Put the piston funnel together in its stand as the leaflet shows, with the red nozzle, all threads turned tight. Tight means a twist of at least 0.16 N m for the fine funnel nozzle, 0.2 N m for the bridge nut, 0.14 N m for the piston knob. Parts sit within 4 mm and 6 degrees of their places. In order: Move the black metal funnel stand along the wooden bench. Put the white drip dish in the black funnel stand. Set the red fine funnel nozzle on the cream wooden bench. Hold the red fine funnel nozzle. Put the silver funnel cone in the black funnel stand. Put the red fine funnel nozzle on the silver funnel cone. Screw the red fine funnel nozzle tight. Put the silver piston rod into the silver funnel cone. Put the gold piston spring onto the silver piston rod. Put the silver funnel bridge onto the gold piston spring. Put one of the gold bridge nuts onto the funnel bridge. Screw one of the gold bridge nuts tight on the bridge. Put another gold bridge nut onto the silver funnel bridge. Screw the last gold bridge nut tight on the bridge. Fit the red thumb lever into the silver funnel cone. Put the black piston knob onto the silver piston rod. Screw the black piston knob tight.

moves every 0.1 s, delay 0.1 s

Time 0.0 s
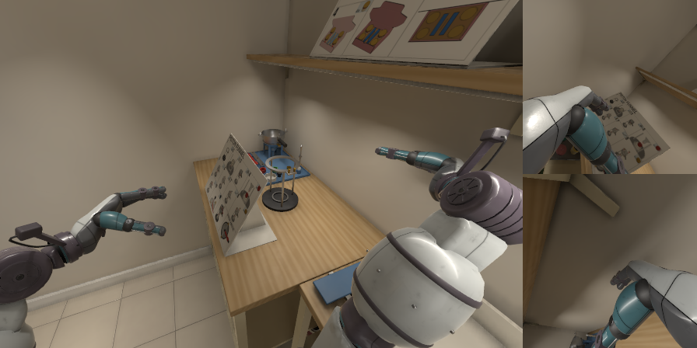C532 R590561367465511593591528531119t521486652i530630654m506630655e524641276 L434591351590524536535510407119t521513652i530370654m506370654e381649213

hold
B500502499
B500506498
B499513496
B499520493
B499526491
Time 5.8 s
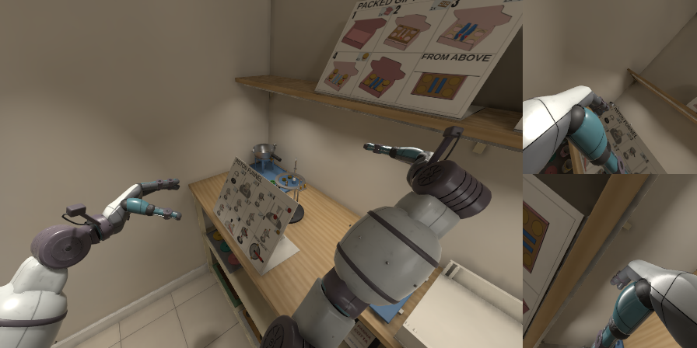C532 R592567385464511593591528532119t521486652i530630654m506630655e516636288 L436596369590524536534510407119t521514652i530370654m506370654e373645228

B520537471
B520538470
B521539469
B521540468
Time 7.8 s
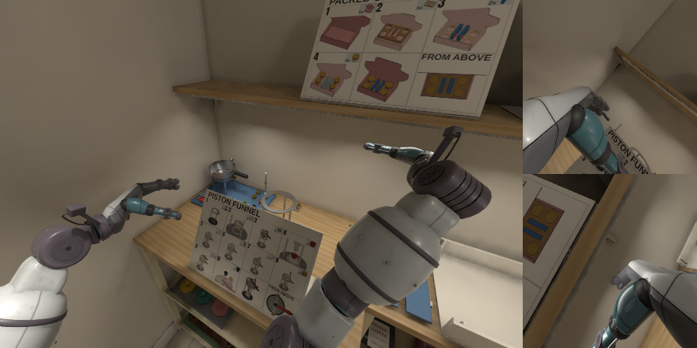C532 R592566385464511593591528532119t521486652i530630654m506630655e516636288 L436596369590524536534510407119t521514652i530370654m506370654e374645228

B515529478
B513527479
B512525481
B511522483
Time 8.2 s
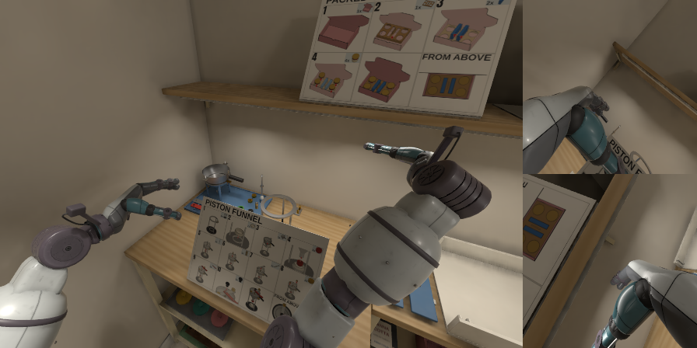C532 R592567385464511593591528532119t521486652i530630654m506630655e516636288 L436596369590524536534510407119t521514652i530370654m506370654e373645228

B510519485
B509517487
B507514488
B506512491
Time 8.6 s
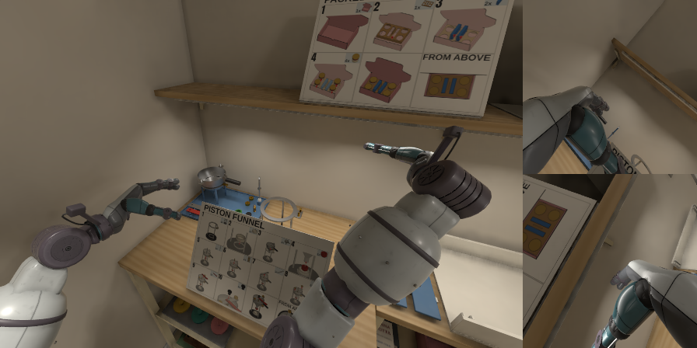C532 R592567385464511593591528532119t521486652i530630654m506630655e516636288 L436596369590524536534510407119t521513652i530370654m506370654e374645228

B504509493
B503506495
B502503497
hold
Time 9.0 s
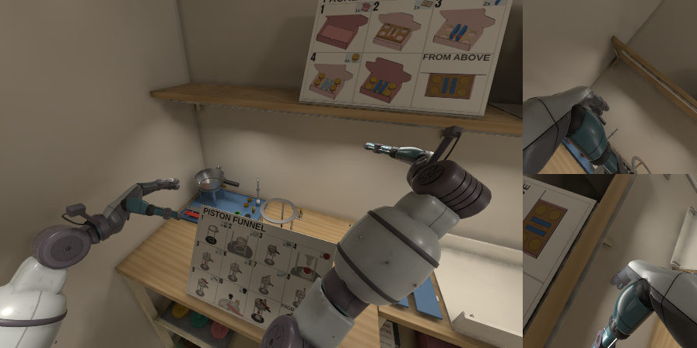C532 R593566385464511593591528532119t521486652i530630654m506630655e516636288 L436596369590524536534510407119t521513652i530370654m506370654e374645228

hold
hold
hold
hold
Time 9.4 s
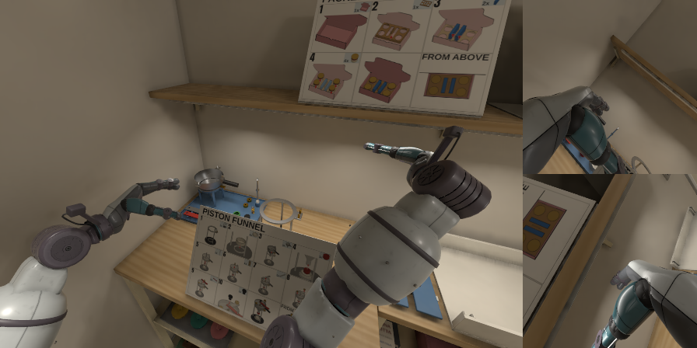C532 R592567385464511593591528532119t521486652i530630654m506630655e516636288 L436596369590524536534510407119t521514652i530370654m506370654e373645228

hold
hold
R498500499501499498500t500501501i500499501m500498500e507506496
R496500498501497496500t500505501i500495501m500495500e516514491
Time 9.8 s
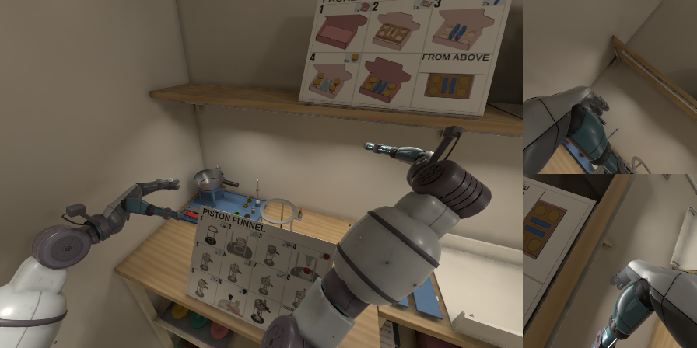C532 R592566385464511593591528532119t521486652i530630654m506630655e516636288 L436596369590524536534510407119t521514652i530370654m506370654e373645228

R492501496502493492500t500508501i500492501m500492500e530524484
R489501495503490489500t500511501i500491500m500490500e543530477
R487503495504489487500t500512501i500495499m500489500e552533472
R485501494504488486500i500497498m500489500e557530470
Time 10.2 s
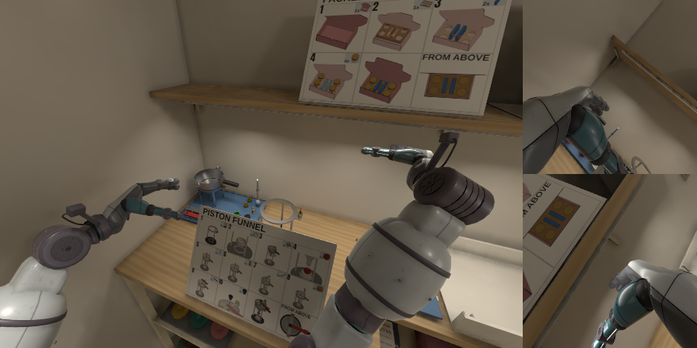C532 R588567384457513589590516541103t521495653i530617657m506620654e527644282 L436596369590524536534510407119t521514652i530370654m506370654e373645228

R484502494504487485500i500496499m500489500e560526470
R484500494505486485500t500501498i500493499m500489500e563521470
R484502494505486486500t500504499i500491500m500489500e565517469
R484501494505487486500t500508500i500490500m500489500e567511470
